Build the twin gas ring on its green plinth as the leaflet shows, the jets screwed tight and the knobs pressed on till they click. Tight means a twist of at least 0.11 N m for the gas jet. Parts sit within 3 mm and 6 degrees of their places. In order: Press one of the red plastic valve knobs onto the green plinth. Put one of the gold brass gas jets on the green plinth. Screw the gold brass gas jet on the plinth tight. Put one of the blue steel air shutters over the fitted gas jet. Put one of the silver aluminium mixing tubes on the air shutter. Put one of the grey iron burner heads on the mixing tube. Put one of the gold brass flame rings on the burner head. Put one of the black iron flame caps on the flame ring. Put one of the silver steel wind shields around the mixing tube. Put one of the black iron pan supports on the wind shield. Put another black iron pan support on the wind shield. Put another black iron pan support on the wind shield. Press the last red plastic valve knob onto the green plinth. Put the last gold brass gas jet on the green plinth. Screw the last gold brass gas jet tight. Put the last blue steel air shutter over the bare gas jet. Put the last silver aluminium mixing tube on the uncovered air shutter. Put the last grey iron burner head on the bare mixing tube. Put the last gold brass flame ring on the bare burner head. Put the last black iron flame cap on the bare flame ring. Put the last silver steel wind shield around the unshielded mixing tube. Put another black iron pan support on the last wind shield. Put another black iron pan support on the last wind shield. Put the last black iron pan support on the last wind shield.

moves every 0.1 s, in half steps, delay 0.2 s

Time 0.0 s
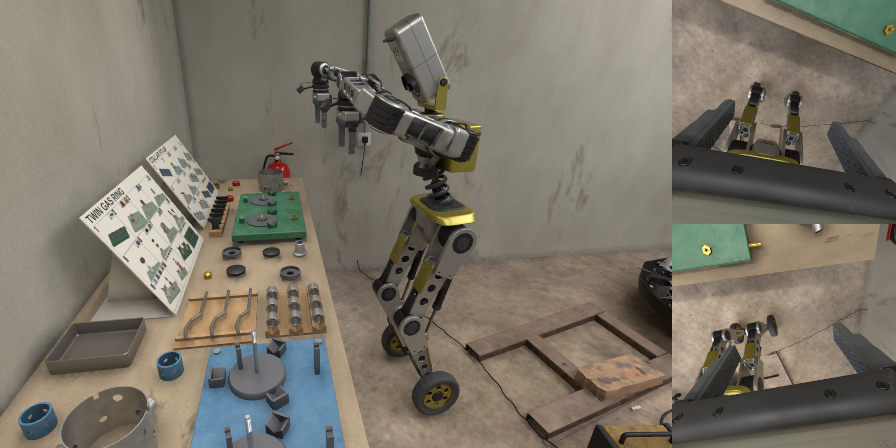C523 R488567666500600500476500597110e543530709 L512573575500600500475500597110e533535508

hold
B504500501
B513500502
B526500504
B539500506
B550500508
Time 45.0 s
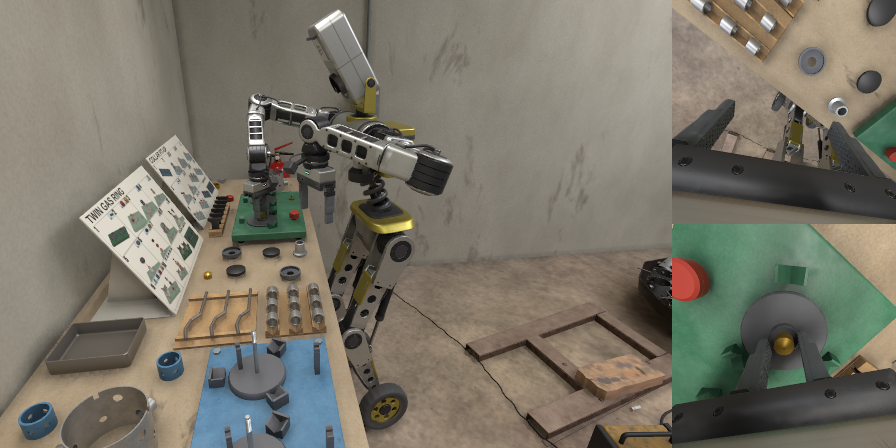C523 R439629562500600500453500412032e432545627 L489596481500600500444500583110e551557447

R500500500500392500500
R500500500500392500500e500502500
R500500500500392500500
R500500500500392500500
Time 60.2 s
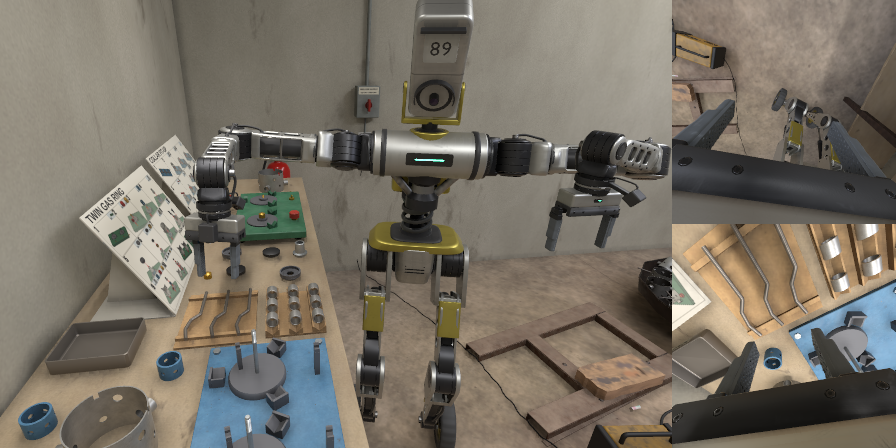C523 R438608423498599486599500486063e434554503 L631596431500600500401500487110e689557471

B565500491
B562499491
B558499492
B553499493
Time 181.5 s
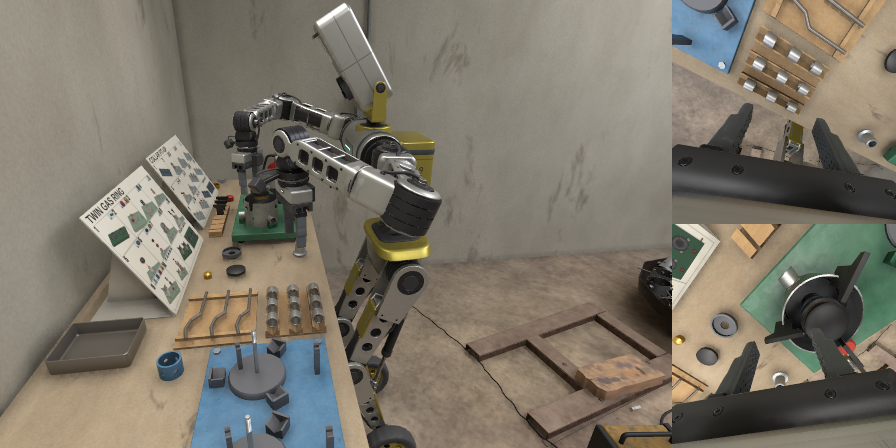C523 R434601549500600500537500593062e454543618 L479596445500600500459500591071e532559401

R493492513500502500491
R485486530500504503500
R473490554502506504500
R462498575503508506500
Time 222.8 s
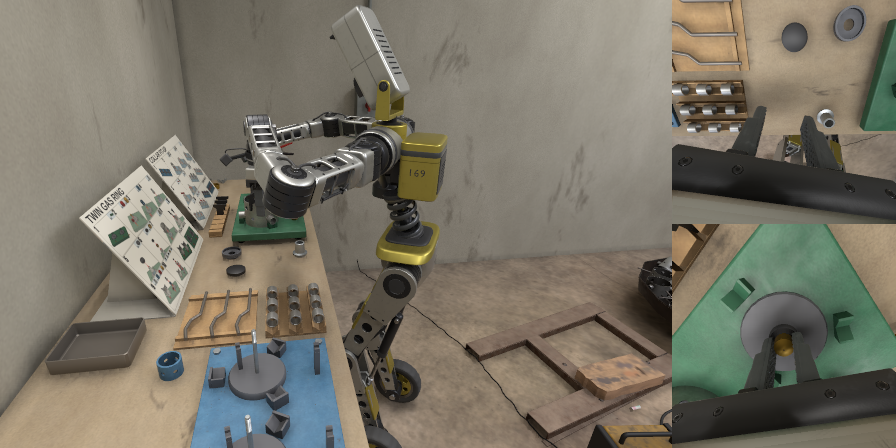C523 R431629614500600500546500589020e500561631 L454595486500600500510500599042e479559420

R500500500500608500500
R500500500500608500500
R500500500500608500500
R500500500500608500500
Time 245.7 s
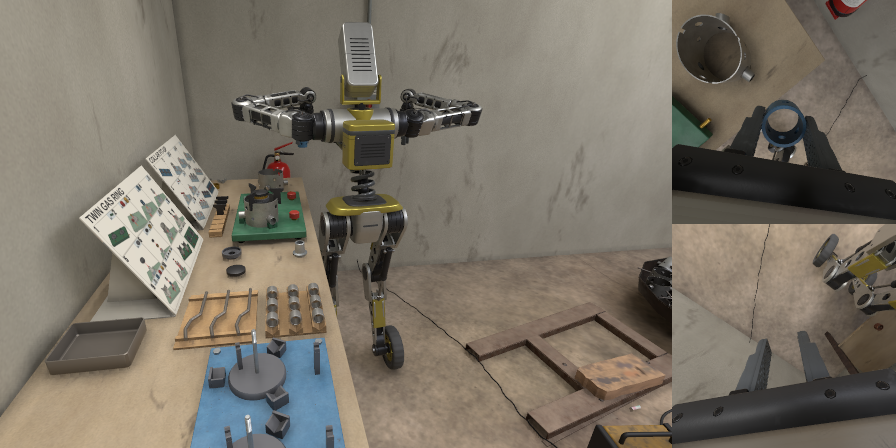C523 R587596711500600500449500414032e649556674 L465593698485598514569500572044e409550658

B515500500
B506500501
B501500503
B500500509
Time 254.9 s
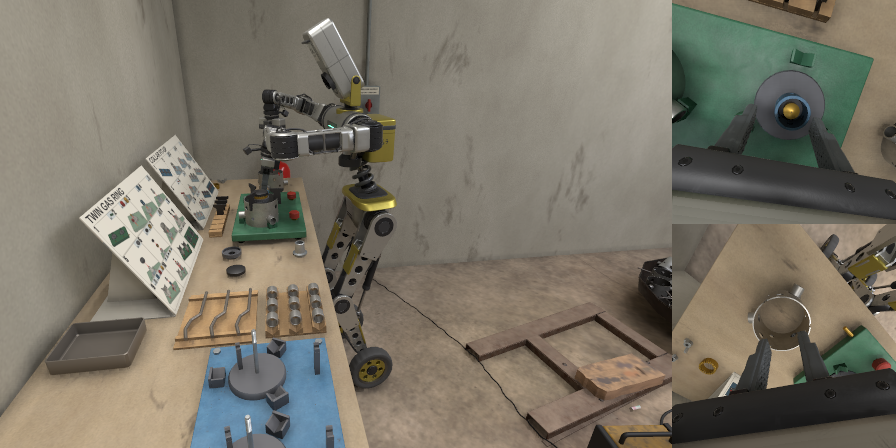C523 R434596684500600500590500456032e464556747 L433620611479598497486500599062e463563543

L577498416501492493500
L575502414501492493500
L574504413501492493500
L567504409500492492500
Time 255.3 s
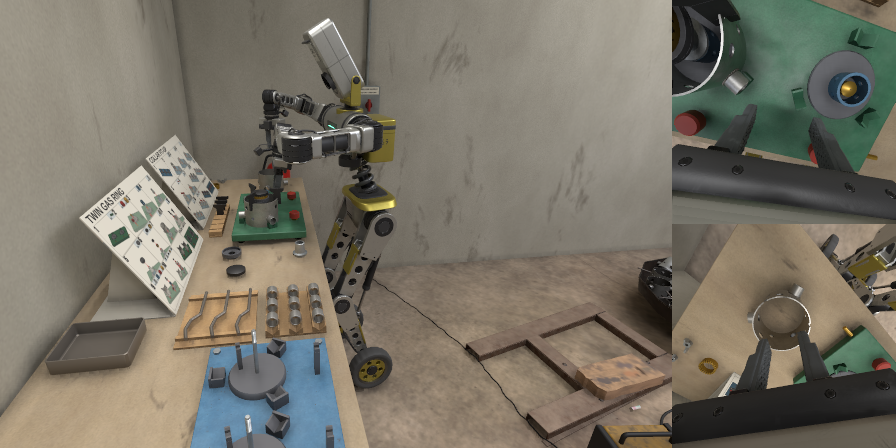C523 R434596684500600500590500456032e465556747 L449617593484599497480500598062e474562527

L561504404500492492500
L554504399501490493500
L547504398501490493500
L538504396503492491500
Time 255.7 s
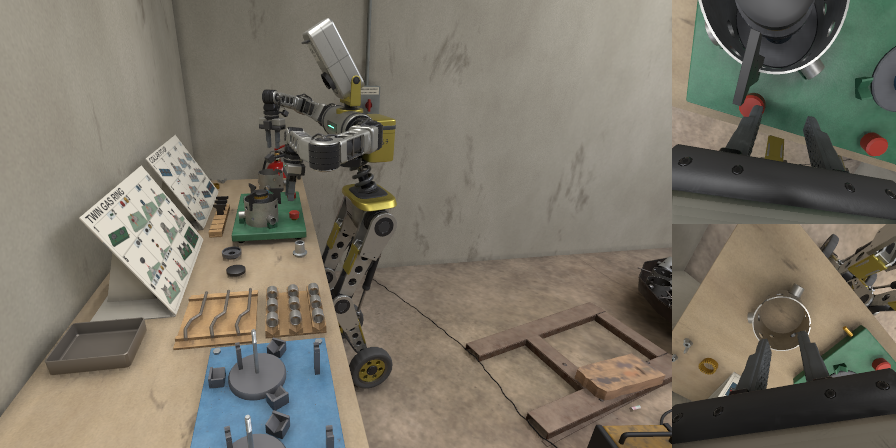C523 R434596684500600500590500456032e465556747 L463617573489599497474500597049e494562510

L531504392503492491500
L522504389501492493500
L517504389500492494500
L513506391500492494500
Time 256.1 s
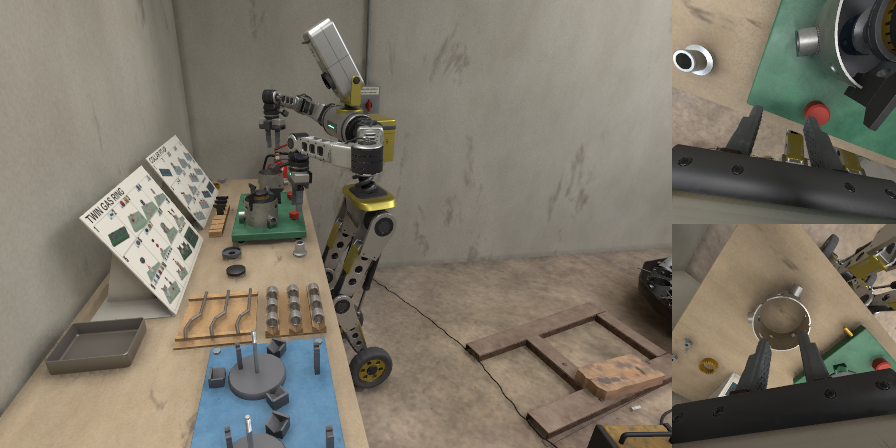C523 R434596684500600500590500456032e465556747 L471618550494600499468499595049e523563501

L513508394501492493500
L512514406500494494500
L509518423500494497500
L506520448
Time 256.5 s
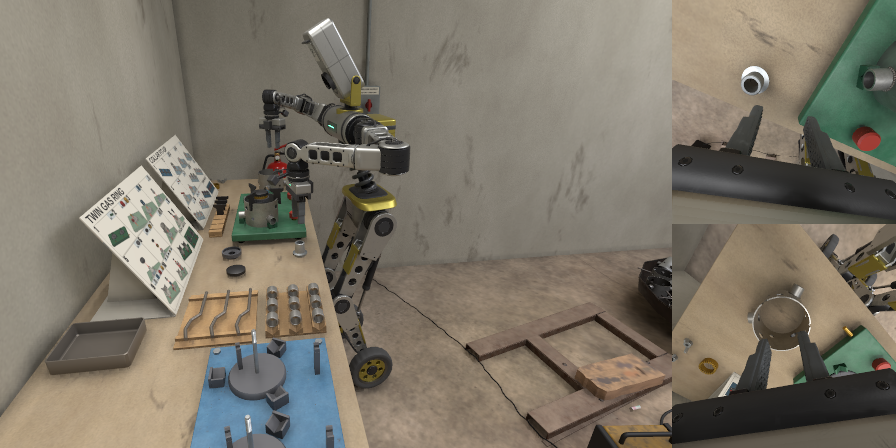C523 R434596684500600500590500456032e465556747 L473619530498600500463499593049e541562501

L502522469
L501516484499500499500
L500508494
hold
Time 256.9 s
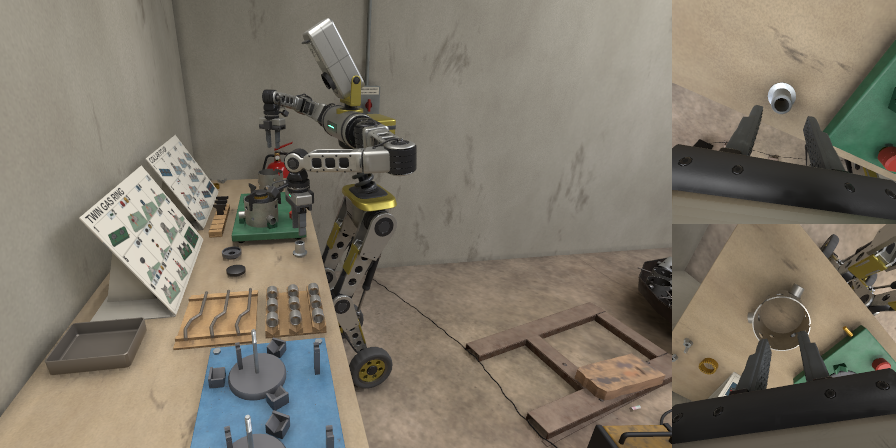C523 R434596684500600500590500456032e465556747 L475624517500600500461500592049e545562502

hold
L500512500
L500526500
L500538500
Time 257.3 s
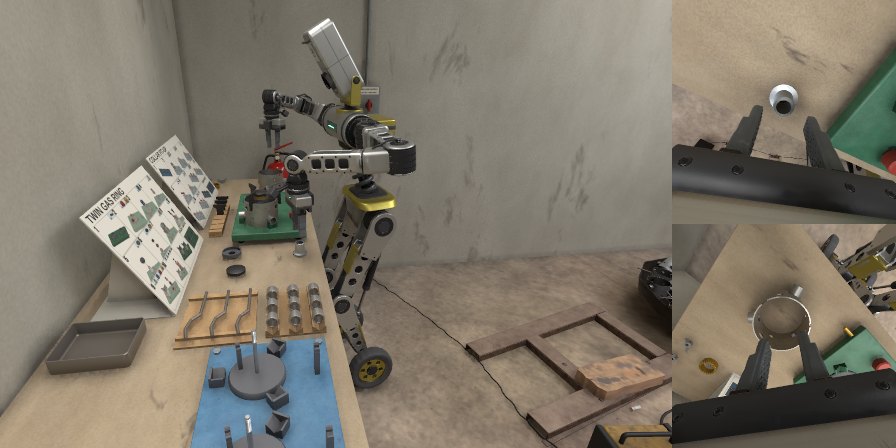C523 R434596684500600500590500456032e464556747 L475625516500600500461500592049e545562502

L500544500
L500542500
L500534500
L500526500
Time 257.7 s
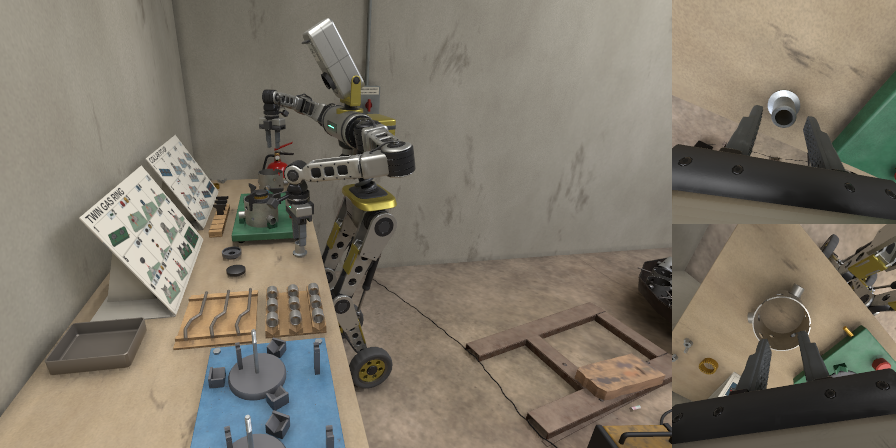C523 R434596684500600500590500456032e464556747 L475633516500600500461500592049e544563501

L500518500
hold
L500502500
L500500500500500500460
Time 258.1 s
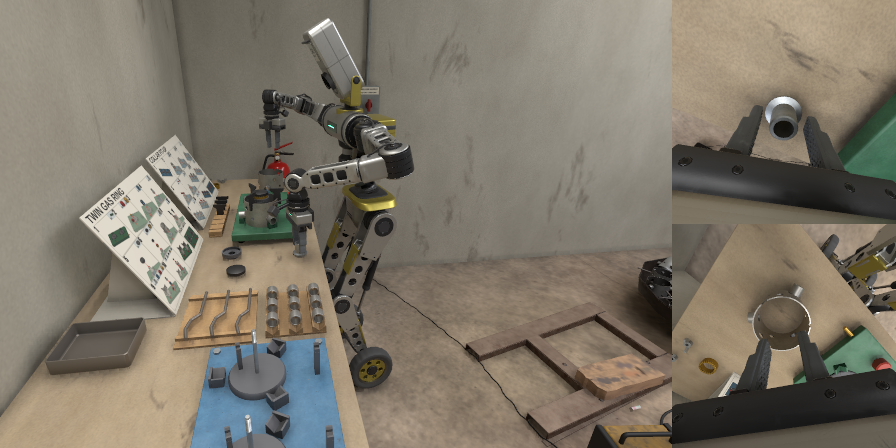C523 R434596684500600500590500456032e464556747 L475638516500600500461500592049e543564501

L500500500500500500460
L500500500500500500469
hold
hold
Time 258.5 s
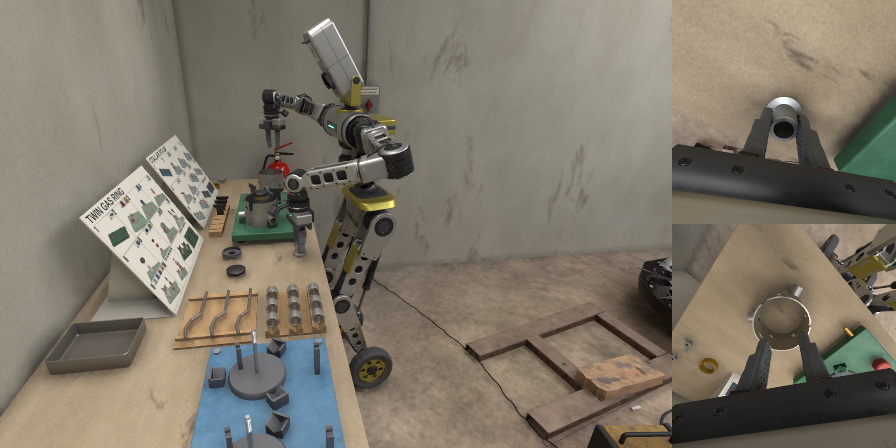C523 R434596684500600500590500456032e464556747 L475638516500600500461500592028e543564501

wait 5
L500486500
L500466500
L501442501
L500424503
L496406510
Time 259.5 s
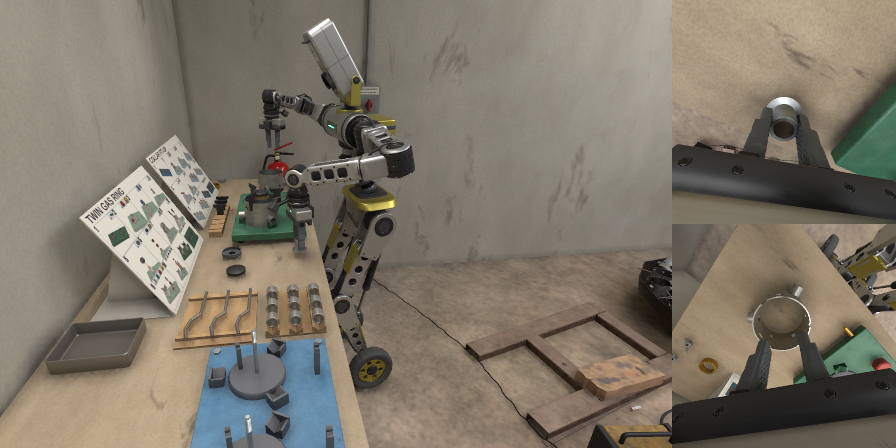C523 R434596684500600500590500456032e464556747 L475633516500600500461500592028e543564501

L491398519
L485400533
Re501500499 L479408546e456482494
L471420563
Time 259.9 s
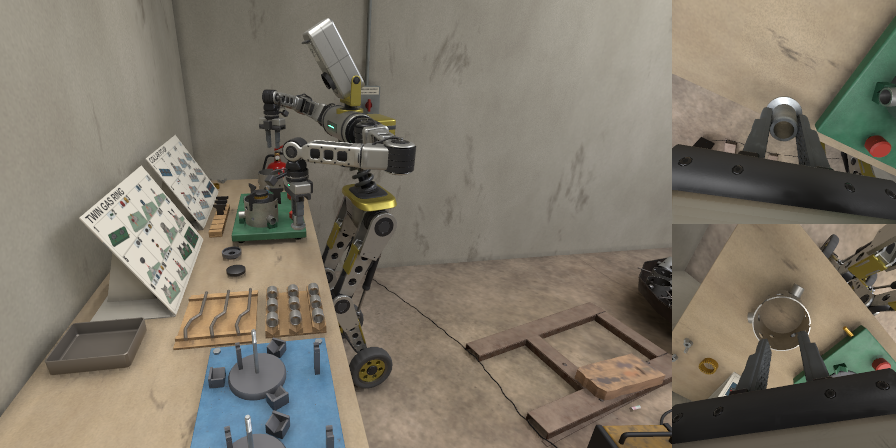C523 R434596684500600500590500456032e464556747 L474613519500600500461500592028e544562501

L465434577
L460454589
L457470595
L455484597e403474515
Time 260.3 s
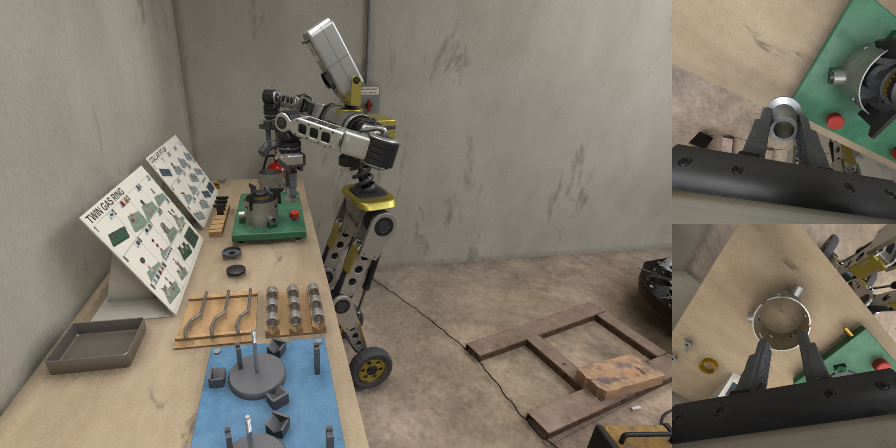C523 R434596684500600500590500456032e464556747 L467597534500600499461501592028e532558500

L455490600e400476524
L455494600e400478532
L455498600e401484541
L453496599e402484551
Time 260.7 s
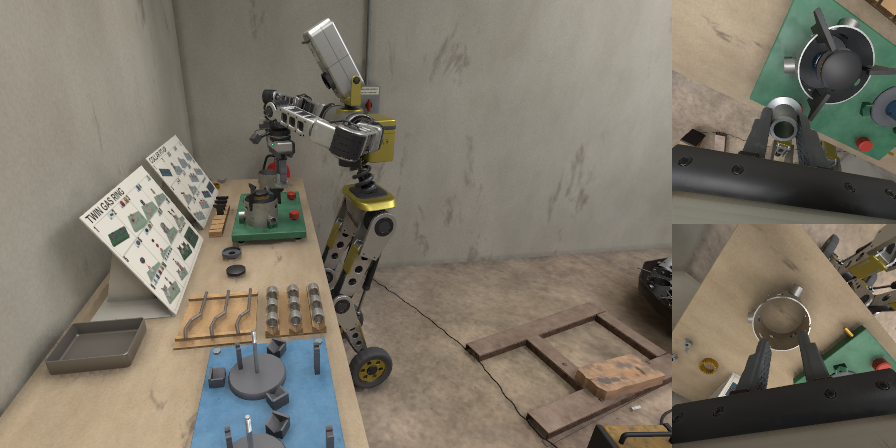C523 R434596684500600500590500456032e464556747 L458593555500600499461501592028e510553504

L455496600
L455498600
L455500600
L456504599
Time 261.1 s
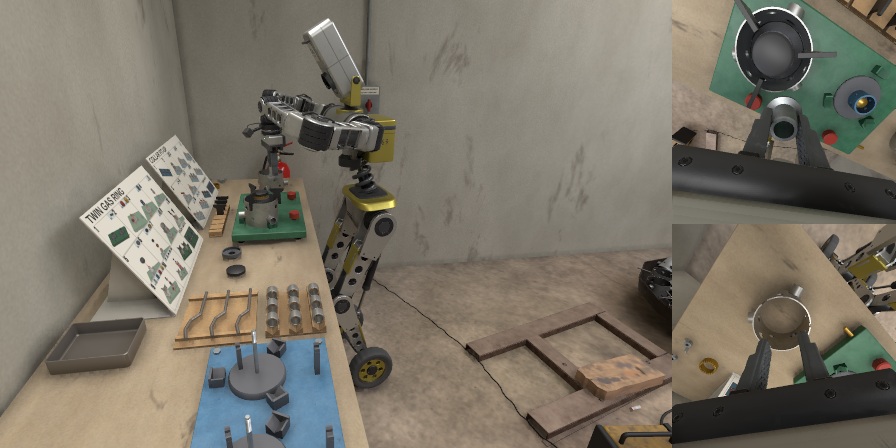C523 R434596684500600500590500456032e464556747 L448593577500600499461501592028e488549515

L456512599
L457526595
L459542587e451512575
L465560572e462520563
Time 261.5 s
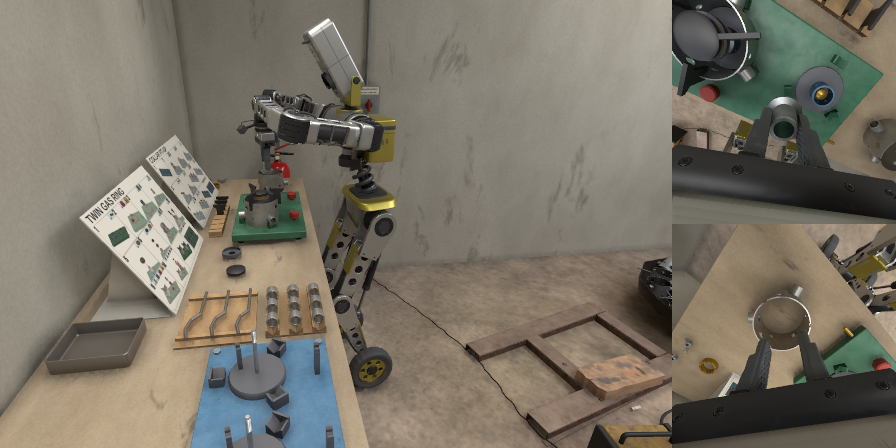C523 R434596684500600500590500456032e464556747 L438595598501600500461501592028e472548532

L475572553
L484572532
L492564514
L497546503
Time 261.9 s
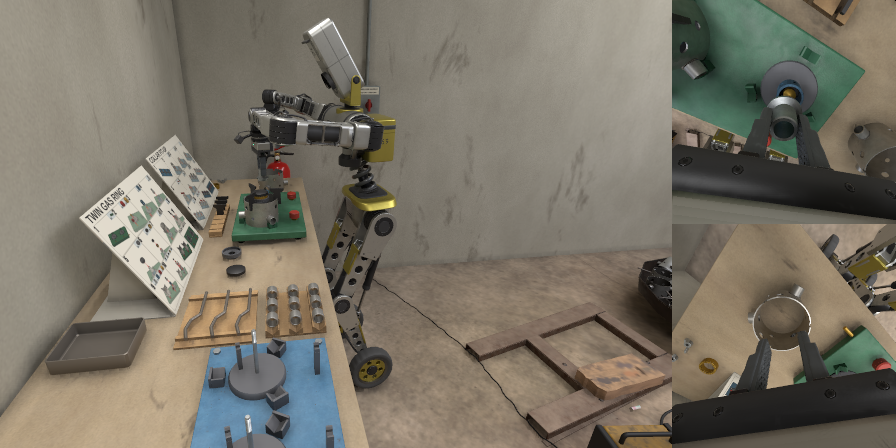C523 R434596684500600500590500456032e464556747 L432608613500600499461501592028e463553546

L500528500
L500514500
hold
hold
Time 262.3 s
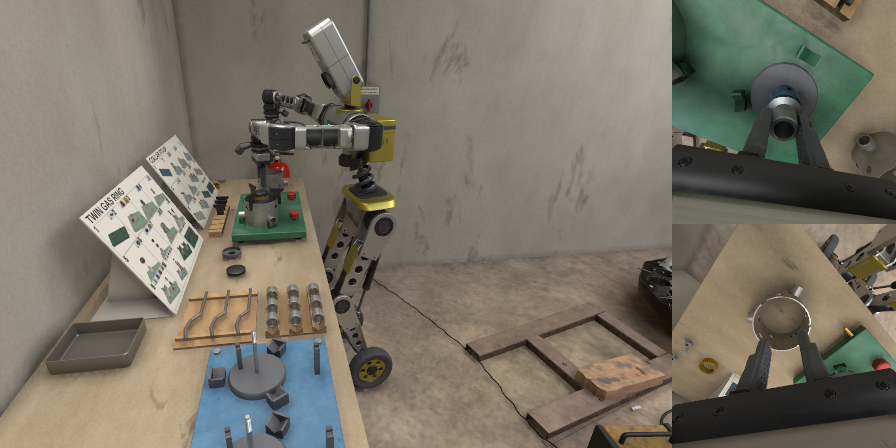C523 R434596684500600500590500456032e464556747 L431617614500600500461500592028e461558548

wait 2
L500502500
L499504499
L499508499
L500510500
L500512500
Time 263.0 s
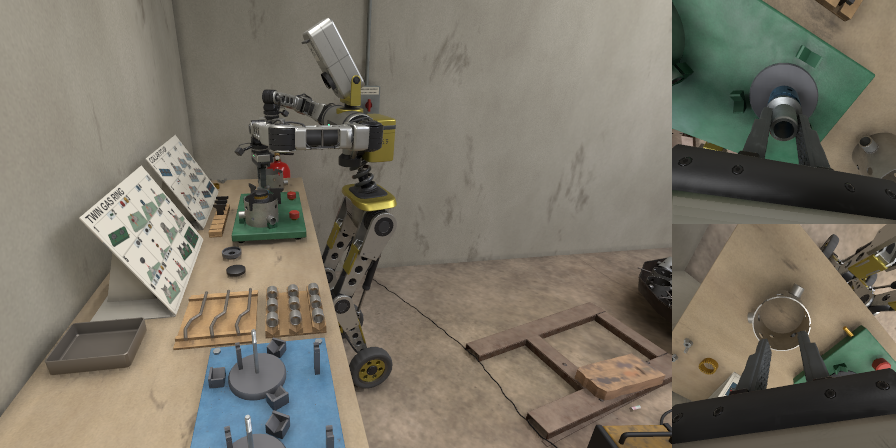C523 R434596684500600500590500456032e464556747 L431617614500600500461500592028e461559548

L500512500
L500508500
hold
L500502500
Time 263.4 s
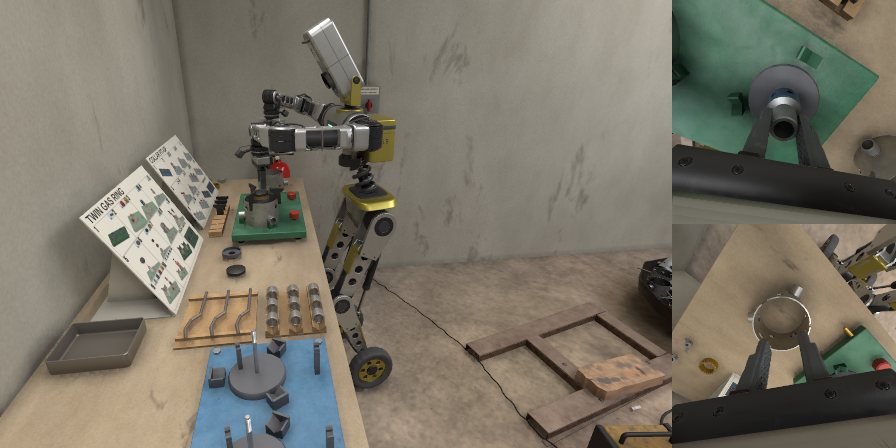C523 R434596684500600500590500456032e464556747 L431620614500600500461500592028e461560548

hold
L500502500500500500521
hold
hold
hold
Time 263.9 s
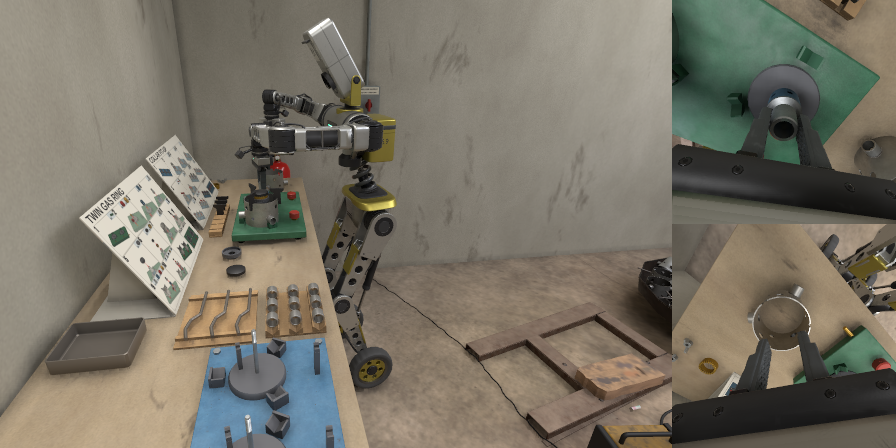C523 R434596684500600500590500456032e464556747 L431620614500600500461500592031e461560548

hold
L500490500
L500474500
L500452497
L500432492
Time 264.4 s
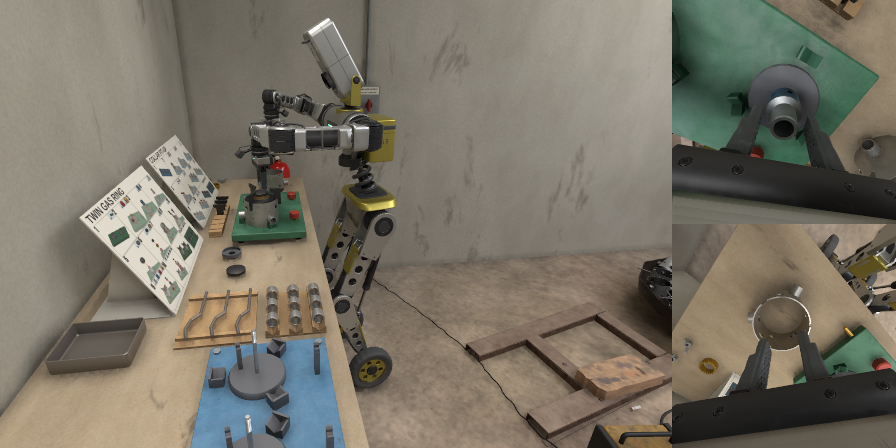C523 R434596684500600500590500456032e464556747 L431619614500600500461500592049e461560548

L496424469500498500500
L494428439500496500527
L493444414500494500500
L492464398500492500500
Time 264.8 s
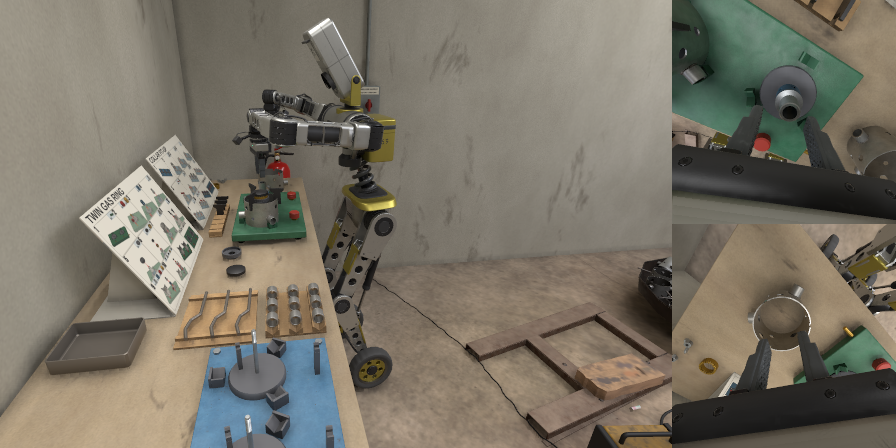C523 R434596684500600500590500456032e464556747 L431605609500600500460500592049e463553546

L491482393500492497500
L491492390500492497500
L490500389500492500500
L490504389499492501500
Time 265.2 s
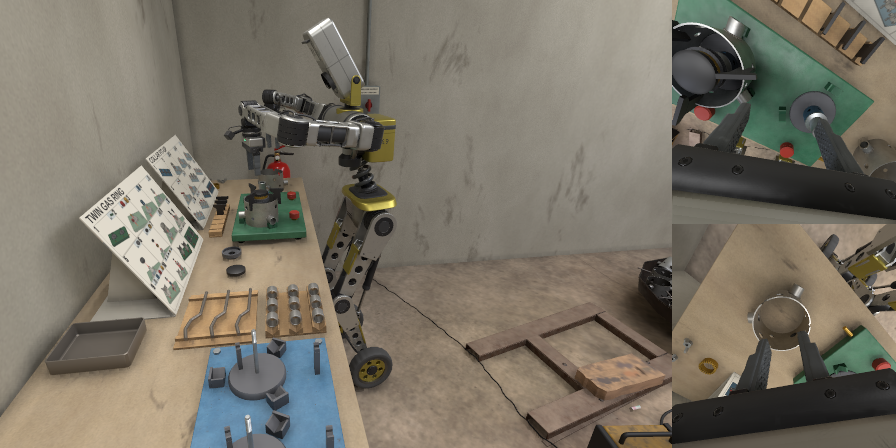C523 R434596684500600500590500456032e465556747 L429598587500600500455500589076e471550532

L490506389499492501500
L491506390499492499500
L491506390499492499500e544500465
L491508390500492500500
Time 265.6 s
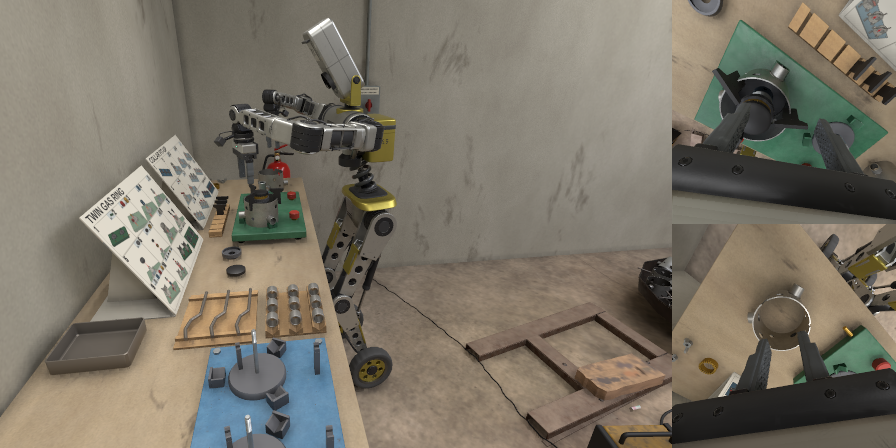C523 R434596684500600500590500456032e465556747 L427598563500600500450500587076e482552520

L490510391500492500500
L490518391500494500500
L491532396499494501500
L492548401499492501500
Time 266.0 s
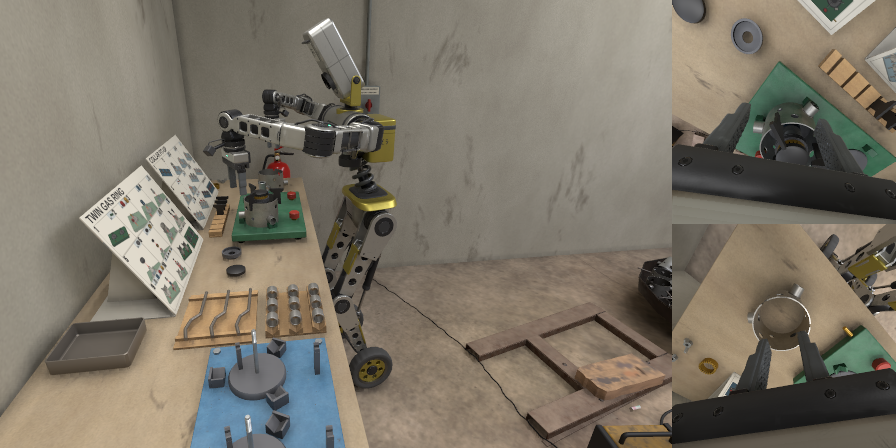C523 R434596684500600500590500456032e464556747 L425600540500600501445500584076e490553513

L492562415499492499500
L492576432499492499500
L496580455499494501500
L498574473499496501500
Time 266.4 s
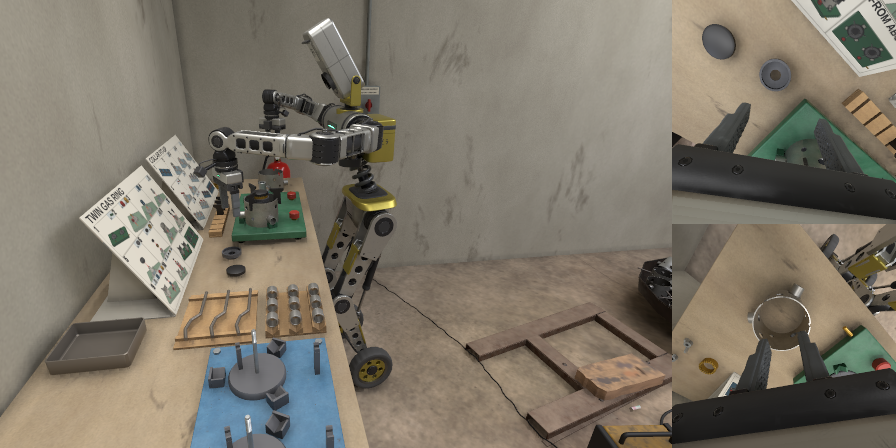C523 R434595684500600500590500456032e464556747 L423611520501600501441500580076e494558510

L498560487
L499544499
L500524500
L500510500
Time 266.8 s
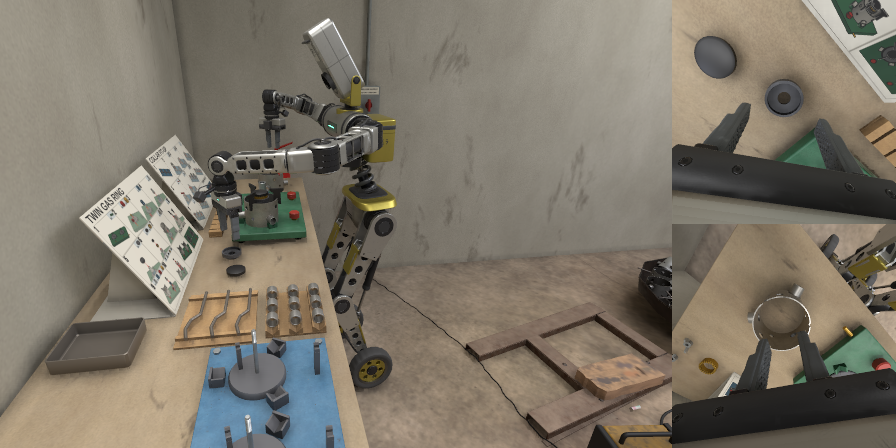C523 R434596684500600500590500456032e464556747 L422626514500600500439500579076e494565510

hold
hold
L500500500
L500512500
L500526500500498500500
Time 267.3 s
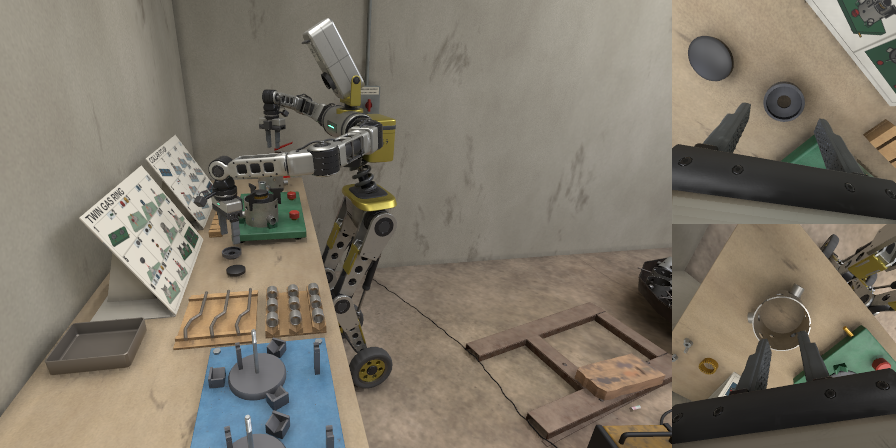C523 R434596684500600500590500456032e464556747 L422628514500600500439500579076e494566510

L500540500
L500546500
L500544500
L500536500
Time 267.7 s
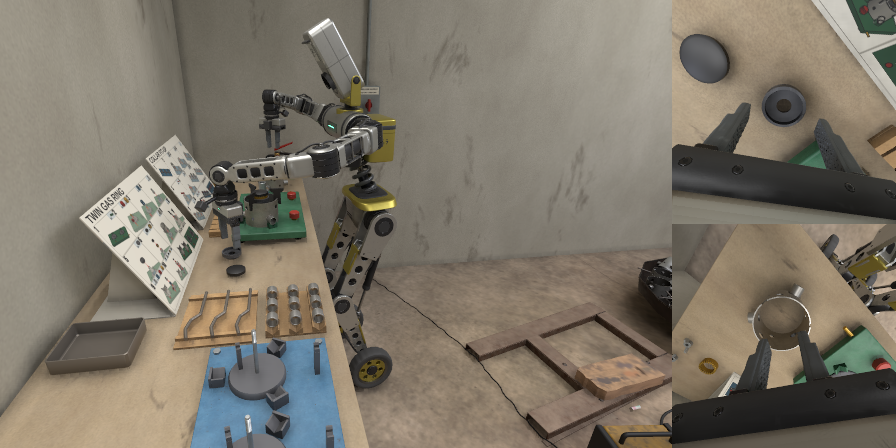C523 R434596684500600500590500456032e464556747 L422633514500600500438500578076e493568511

L499526501
L500516500
L499508499
hold
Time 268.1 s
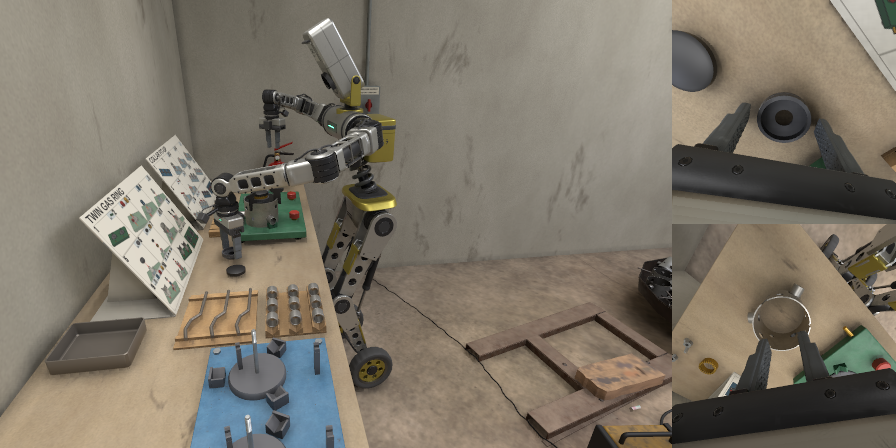C523 R434596684500600500590500456032e464556747 L422641514500600500438500578076e493571512

hold
L501500501500500500460
L501500501500500500460
L500500500500500500460
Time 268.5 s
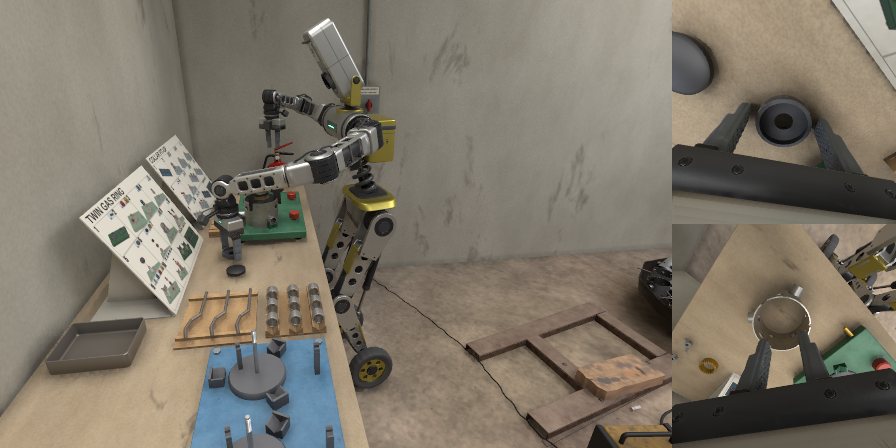C523 R434596684500600500590500456032e464556747 L422642514500600500438500578076e492572512

L500500500500500500490
L500500500500500500490
L500500500500500500490
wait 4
L500486500
L500468500
L499442501
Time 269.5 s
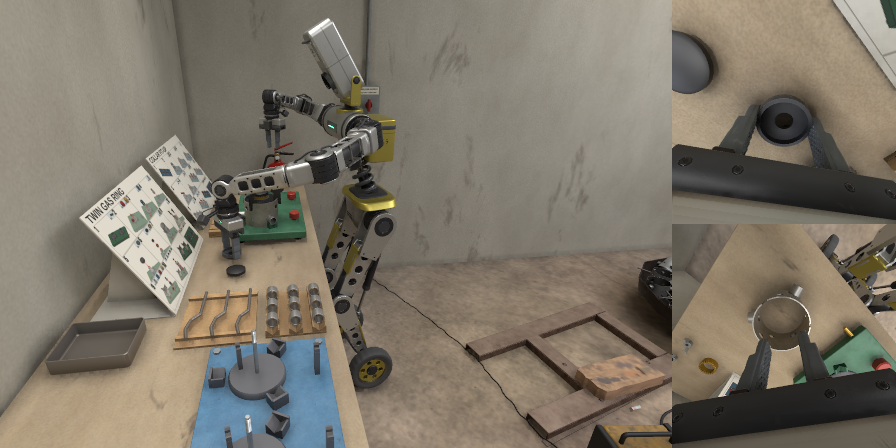C523 R434596684500600500590500456032e464556747 L422642514500600500438500578057e493572512

L497424506e503464494
L495412520e500458497
L491408536e493458502
L485414557
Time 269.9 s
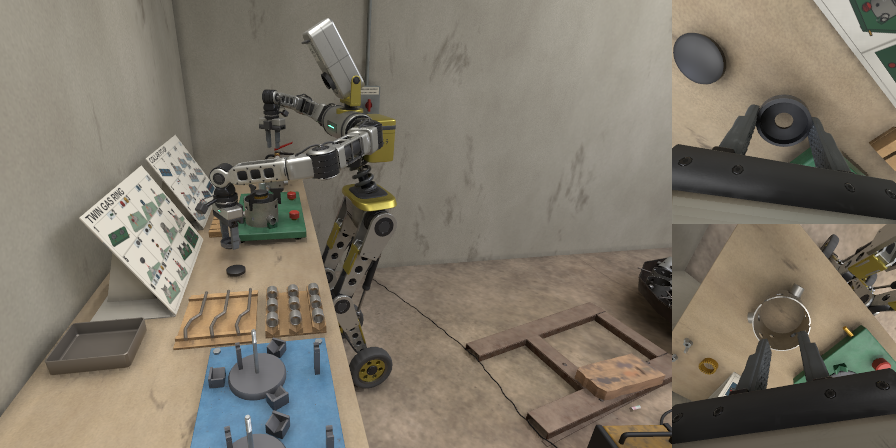C523 R434596684500600500590500456032e464556747 L422632515500600500438500578057e493567511

L481428576
L477446588500502500500
L477460594
L477470600
